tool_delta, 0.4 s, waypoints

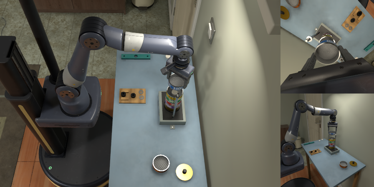R 170 1029 724, 0 100 0, -79 0 61, 75. Base. Camera 1284, 1 84 54, 100 -1 0

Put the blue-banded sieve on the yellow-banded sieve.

R500500542500499500492 B500500500
